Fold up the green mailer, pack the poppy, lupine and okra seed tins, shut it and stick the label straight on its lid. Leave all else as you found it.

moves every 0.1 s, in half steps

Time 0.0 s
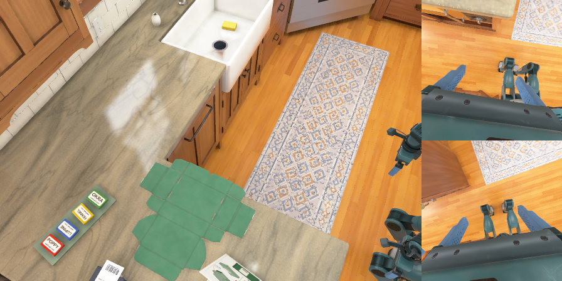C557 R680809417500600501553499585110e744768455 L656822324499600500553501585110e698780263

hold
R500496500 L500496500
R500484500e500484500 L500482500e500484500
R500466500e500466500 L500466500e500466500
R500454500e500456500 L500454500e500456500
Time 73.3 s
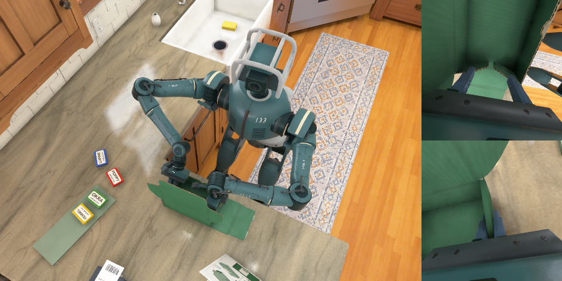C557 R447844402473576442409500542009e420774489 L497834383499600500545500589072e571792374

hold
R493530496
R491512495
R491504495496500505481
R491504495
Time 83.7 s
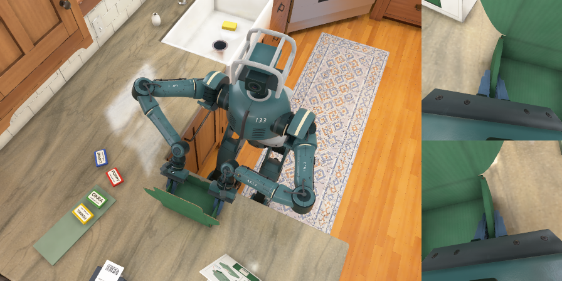C557 R446845402473577443409500542012e420774490 L497844378473577442409500542009e576797373

L497536492
L497538492
L497540492e504510498
hold
hold
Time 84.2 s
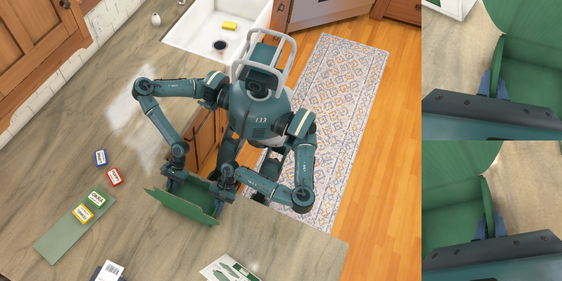C557 R446845402473577443409500542012e420774489 L497845378473577442409500542009e576797373

L497536492499500502510
hold
L497534492
L498518490
L499506489496500499481
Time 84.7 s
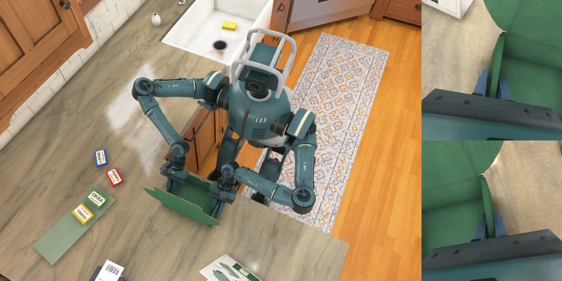C557 R446845402473577443409500542012e420774490 L496846378473578444410499543019e576797373

L499504489
L499504489
hold
L497506492495500503497
hold
L497510492
L497516492
L498522490
L498528490
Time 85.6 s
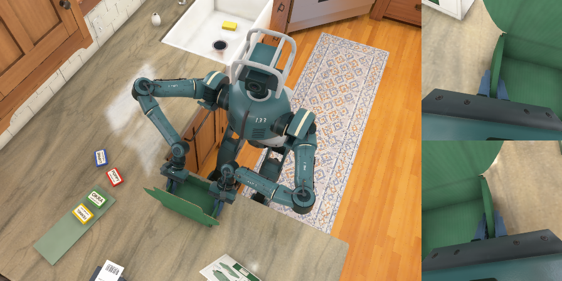C557 R446845402473577443409500542012e420774490 L497845378473578444410500543009e576797373

L498532490
L498534490
L498534490496500502503
hold
hold
hold
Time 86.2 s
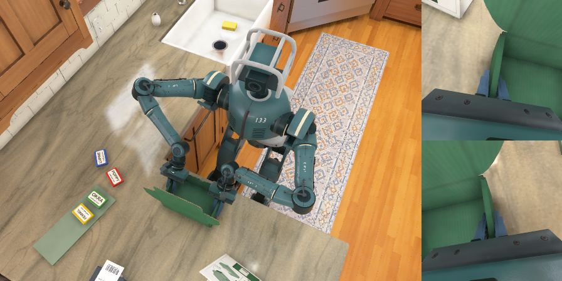C557 R446845402473577443409500542012e420774490 L496846378473578444410499543012e577798373

hold
hold
hold
R497504497499500502518 L499508489493498499518
R498490499 L501486490
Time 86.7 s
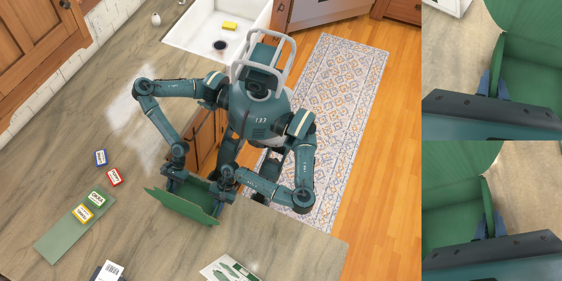C557 R446844402473578443409500542016e420774490 L496846378474579445410500543014e576798373

R500462503 L501456496e502474501
R499436510e505468528 L506434505495500503500e504460501
R496424520498502499500e504462538 L514422512497504500500e513454503
R486424525501506496500 L521424510500510494500
R465440534505512494500 L533436505501516490500
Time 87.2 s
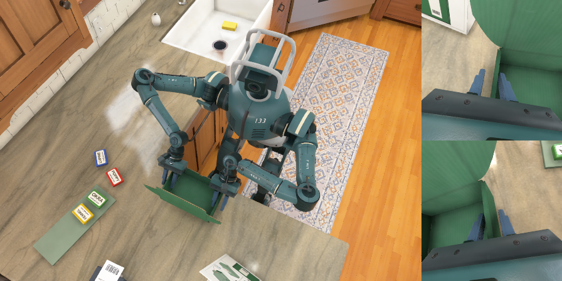C557 R445828406473578443410501544031e421766498 L499829379472578444411502546030e579788373

R446462541508518494500 L545452500503522487522
R414482550509526492500 L569474491504524480500
R382500559511532488500 L589492480504526474500
R497500500500500500500 L500500500500502500500
hold
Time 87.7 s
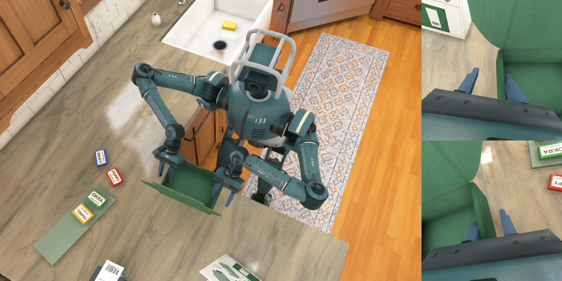C557 R443823410473581448412501548032e421765503 L500821382466579450418501557054e584785373

R495500503498502496500
hold
R492504501
R492504501
R490508499498502499500 L508506494
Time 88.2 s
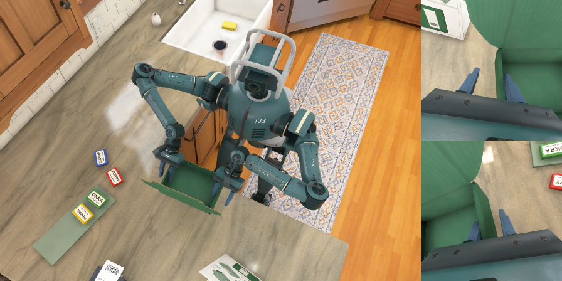C557 R443823410474581447412503547032e420766504 L500820382465579450419501558054e584785373

R491512498496502499500 L507508492497500497500
R492522493494502498500 L508514488493500496500
R491532489491502498500 L507520485491500495500
R491542486491504498500 L507526482488498495500
R492548485489504498500 L507532480488498495500
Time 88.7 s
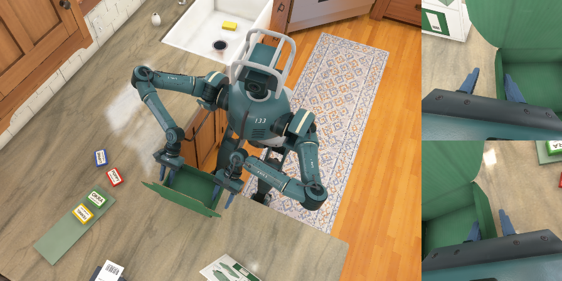C557 R444829408476578442412507547032e419769502 L501824380466576445419506558054e584786373

R492550485487502497500 L509532481488500495500
R493548486488502495500e492530491 L507530482488500495500
R492542491491502498500e494522492 L507530485490500496500
R491538492493502499500e495520493 L506528490493500496500
R491530498e497520495 L507524492
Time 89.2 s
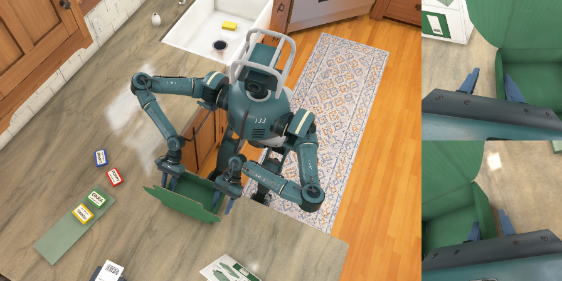C557 R444840404477572435412514546032e417776499 L501832377468572438419513557054e582790372

R490524502 L507520495
R490516502 L507516495
R490514502 L507514495
hold
hold
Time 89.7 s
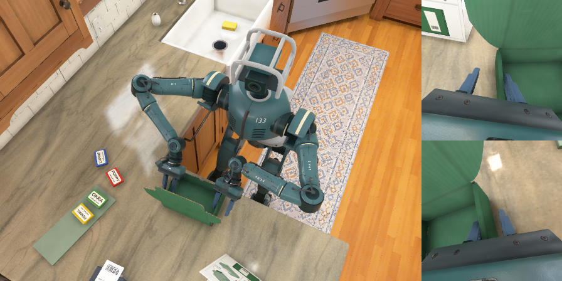C557 R444843403478572434412514546032e417778498 L501835377468572438419513557053e582791372

R490512499507498504500 L501504498
R494510495513494509500 L498504499
R497508492515492510500 L496504502e494494500
R501504490514492512493 L496504502
R497500495513496519500 L496502502
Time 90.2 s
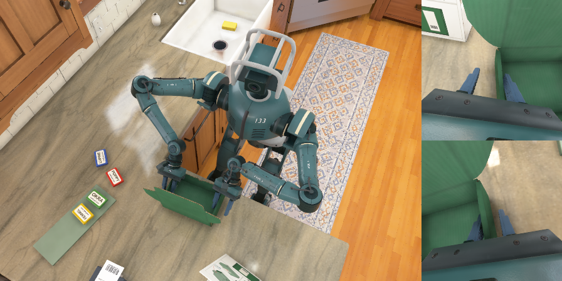C557 R444843402475576440409503541031e419774493 L500835377469572438419514557052e581791372

R496498499513498525500
R497498500507500517500
hold
hold
R499500502500500500484
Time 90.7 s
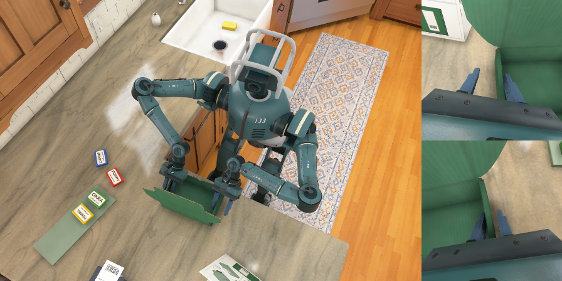C557 R443843402467576444409491541024e421772489 L500835377469572438419514557052e581791372

R500502500
hold
hold
hold
R494506500
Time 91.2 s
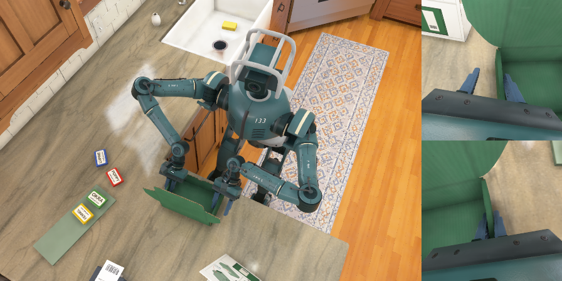C557 R444843402470576443408493540011e420772490 L500835377469572438419514557053e581791372

R494508500503504505497
R494510500503504505497
R494512500
R494514500
R494518500503504508507
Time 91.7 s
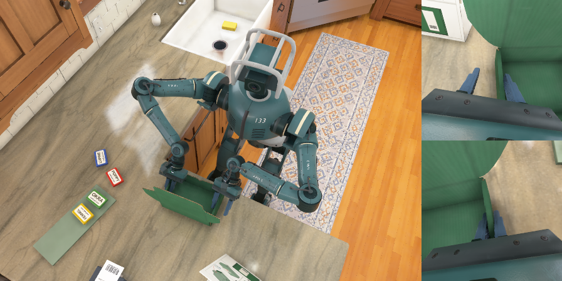C557 R444843402470576443408494540011e420772490 L500835377469572438419514557053e581791372

R494524500
R494532500
R496538502e495528485
R496544502e492534488
R495546503e496524486
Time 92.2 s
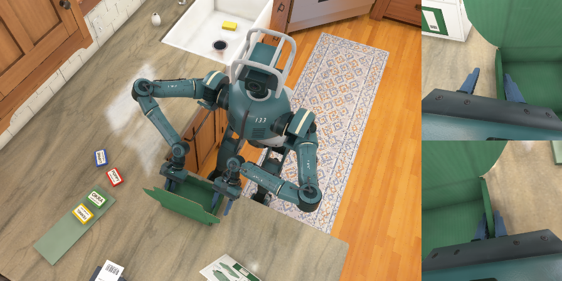C557 R444844402469576443409493540013e419775489 L500835377469572437419514557053e580791372

R496546502e499520483
hold
hold
hold
R490528499503502503510
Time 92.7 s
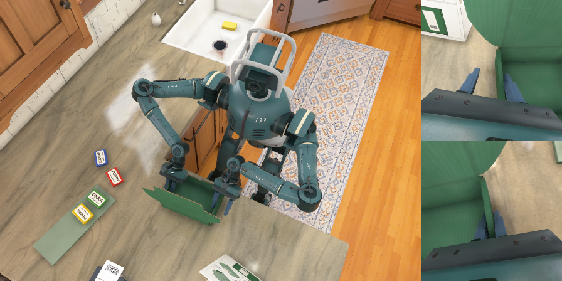C557 R444845402470576443408493540012e419776489 L500835377469572438419514557053e581791372

R486514498502500501522
R485502495497502497500
R490494494492502493500
R495496496492500493500
R500492500
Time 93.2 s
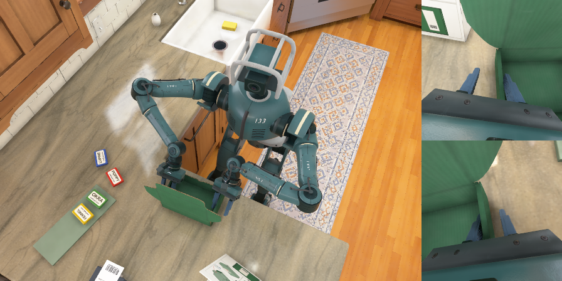C557 R442844401473577442409499540034e418776492 L500836377469572438419514557052e581791372

R503470503
R505446507
R506430511
R505426512
R504436511
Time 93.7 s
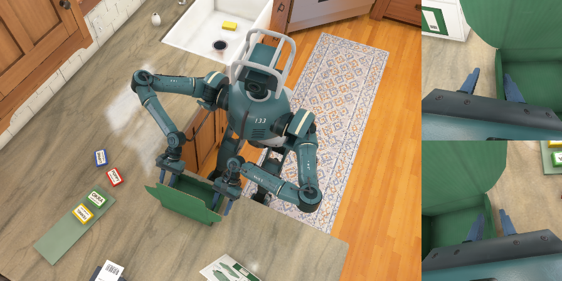C557 R444827404473576441408499540034e419771498 L500835377469572438419514557052e581791372

R505454507e507474517
R503476503
hold
hold
hold
R468500515504508495540 L494484500
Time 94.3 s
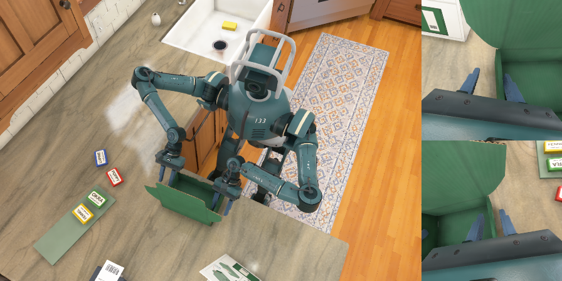C557 R444823405473576441408499540034e420767500 L500835377469572438419514557052e581791372

R436498531508516491540 L490468505
R415498543508522488540 L496454510
R408500547511526488540 L506446511501502498500
R407502549511526488540e495516549 L523448507502506494500
R406504550511526488540 L534456503502512491500
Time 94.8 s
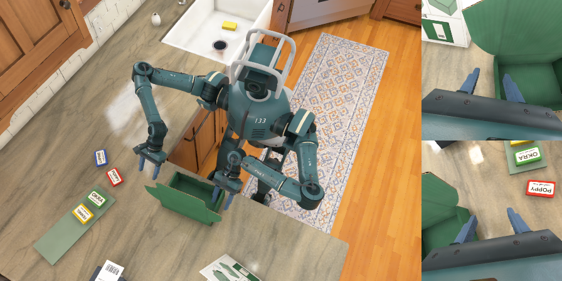C557 R422823416471584454419504558071e417772514 L501823379469573439421515559052e582785373

R404506552511528488532 L551472499506518487500
R406506553513528488500 L562486496507522482500e581490501
R406506553513526488500 L569494494509526481500e590494507
R404504552511526488500 L573498492509528481500
R406504553511526488500 L573500492509526481500
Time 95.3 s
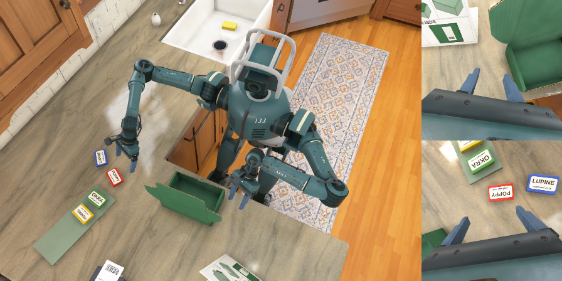C557 R395824430472592471437506577103e417777521 L518819378469582452438521576052e604783375

R406506553512528489500e500500500 L575500493508526478500
R407510552512528489500e499496489 L575498493508528478500
R407510552512526489500e496508483 L576498492510528479500
R415516548511524488500e494512476 L574500491510528479500
R422520544509524489500e495508472 L574500491508528478500
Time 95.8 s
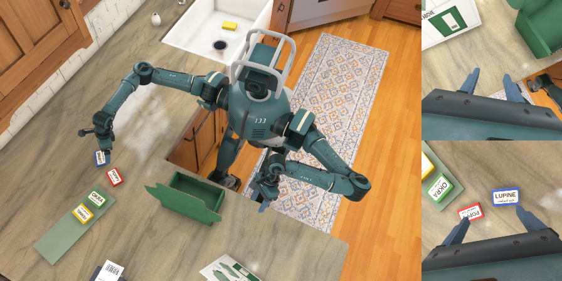C557 R370827444479597487459503591103e416779518 L539818376474591467465523591052e625786382

R439518534508518494500 L576498492508526478500
R458514524507514495500 L576498492508526478500
R478508513 L570498492509526481500
L565498493507524482500
L552498495505518485500
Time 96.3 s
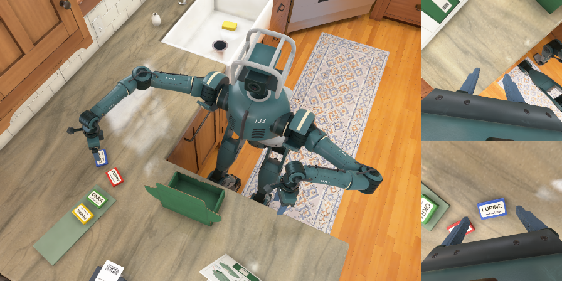C557 R360830450482598494468501595103e415780513 L559818374485597480493520598052e638789390

L538498496504512490500
L521500497502508494500
hold
hold
hold
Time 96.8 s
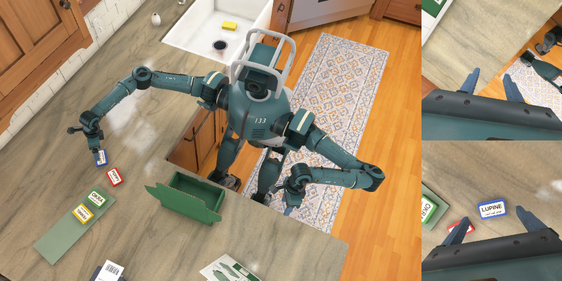C557 R360830450482598494468500595103e415780513 L565818374488598482501518598052e641790392

R501528498
R501558498500502500500
R500570500
R501564498
R503550500
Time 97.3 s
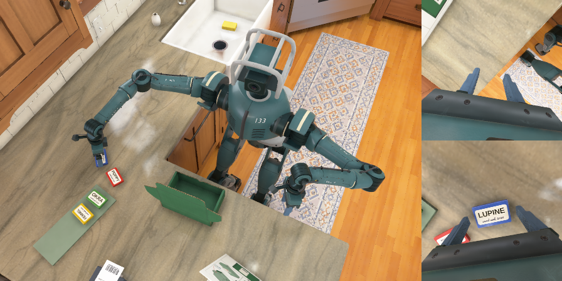C557 R360845449482598494469500595103e414784513 L564818374488598482500518598052e640790392

R502532501
R500516500
hold
R500500500
R500500500500500500478
